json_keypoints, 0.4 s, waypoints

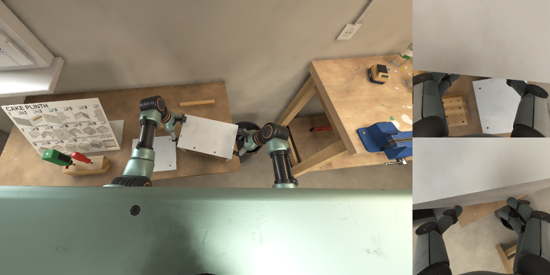R 431 -140 142, 19 43 -88, 95 -31 6, 72, tips 0 -43 145, 12 53 146, -12 40 147. L 494 123 147, 3 -33 -94, -99 12 -7, 79, tips 0 47 146, 12 -50 147, -12 -48 147. Base. Camera 114 1 893, 42 0 -91, 1 -100 0
{"right": {"points": [408.0, -191.6, 248.1, 387.3, -126.0, 139.4, 475.0, -154.8, 144.7], "thumb": [0.0, -43.2, 145.2], "index": [11.5, 52.9, 146.2], "middle": [-11.5, 39.6, 146.8]}, "left": {"points": [489.8, 163.4, 260.2, 444.6, 129.2, 143.5, 542.6, 117.6, 150.8], "thumb": [0.0, 47.4, 145.7], "index": [11.5, -49.7, 146.6], "middle": [-11.5, -47.7, 146.8]}, "base": [0.0, 0.0, 0.000]}

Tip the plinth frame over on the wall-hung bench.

{"right": {"points": [393.0, -177.9, 253.6, 397.5, -113.9, 142.2, 482.1, -137.8, 170.0], "thumb": [0.0, -44.5, 145.3], "index": [11.5, 45.2, 147.0], "middle": [-11.5, 45.3, 146.8]}, "left": {"points": [442.9, 155.4, 260.4, 424.6, 108.1, 140.1, 522.7, 103.9, 170.8], "thumb": [0.0, 54.9, 144.8], "index": [11.5, -43.1, 146.7], "middle": [-11.5, -48.3, 146.7]}, "base": [0.0, 0.2, 0.000]}
